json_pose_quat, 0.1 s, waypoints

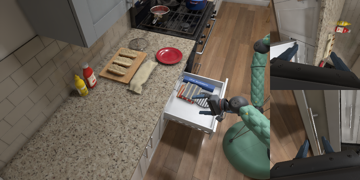R 371 2 42, 88 3 -47, 47 2 88, 44. L 593 421 512, 85 0 -53, 53 -8 84, 110. Base. Camera 567 1069 1366, 37 -53 -76, -87 -49 -8
{"right": {"position": [0.371, 0.002, 0.042], "rotation": [0.358, 0.593, 0.618, 0.371], "gripper": 0.044}, "left": {"position": [0.593, 0.421, 0.512], "rotation": [0.327, 0.642, 0.595, 0.356], "gripper": 0.110}, "base": [0.000, 0.000, 0.000]}

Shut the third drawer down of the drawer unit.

{"right": {"position": [0.378, 0.002, 0.039], "rotation": [0.355, 0.595, 0.620, 0.368]}, "left": {"position": [0.593, 0.422, 0.513]}, "base": [0.000, -0.001, 0.000]}
